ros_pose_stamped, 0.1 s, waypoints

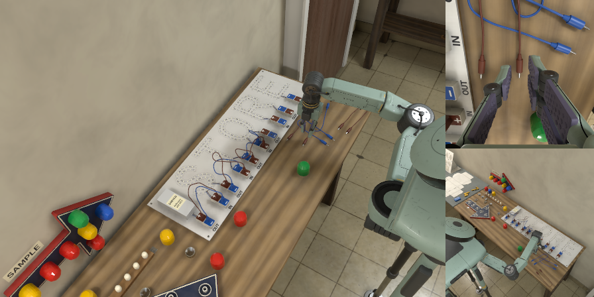R 622 -303 870, 0 0 -100, -100 -5 0, 22. Base. Camera 250 716 2102, 39 -49 -78, -84 -54 -8
pose: {position: {x: 0.6217, y: -0.3030, z: 0.8703}, orientation: {x: 0.726, y: -0.687, z: 0.001, w: 0.000}}
gripper: {position: 0.0216}
base: {forward: 0.0000, left: 0.0000, turn_left: 0.000}

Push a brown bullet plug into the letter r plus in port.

pose: {position: {x: 0.6228, y: -0.3047, z: 0.8263}, orientation: {x: 0.727, y: -0.687, z: 0.001, w: -0.001}}
base: {forward: 0.0004, left: -0.0001, turn_left: 0.000}
